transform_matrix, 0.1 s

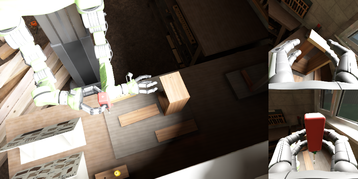R 567 133 1349, 32 93 -18, 94 -33 0, 35, tips 19 -23 145, 18 28 146, -18 28 146, -18 -23 144. L 449 412 1106, 2 99 -12, 78 6 62, 74, tips 19 45 147, 18 -45 146, -18 -45 147, -18 45 147. Base. Camera 901 188 2208, -37 10 -92, 30 95 -2
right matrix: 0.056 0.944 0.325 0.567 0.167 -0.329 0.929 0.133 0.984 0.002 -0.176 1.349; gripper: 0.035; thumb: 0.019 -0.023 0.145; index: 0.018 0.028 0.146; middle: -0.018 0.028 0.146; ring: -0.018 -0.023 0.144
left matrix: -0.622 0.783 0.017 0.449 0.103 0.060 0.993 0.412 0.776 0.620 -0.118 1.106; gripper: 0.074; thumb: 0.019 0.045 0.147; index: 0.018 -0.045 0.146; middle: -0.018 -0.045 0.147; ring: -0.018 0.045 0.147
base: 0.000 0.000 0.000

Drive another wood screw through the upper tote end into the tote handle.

right matrix: 0.055 0.944 0.324 0.567 0.166 -0.329 0.930 0.133 0.985 0.003 -0.175 1.349; gripper: 0.020; thumb: 0.019 0.015 0.124; index: 0.016 -0.026 0.113; middle: -0.020 -0.026 0.114; ring: -0.020 0.026 0.110
left matrix: -0.306 0.952 0.005 0.455 0.044 0.009 0.999 0.427 0.951 0.306 -0.045 1.059; gripper: 0.075; index: 0.018 -0.046 0.146; middle: -0.018 -0.046 0.147; ring: -0.018 0.046 0.147
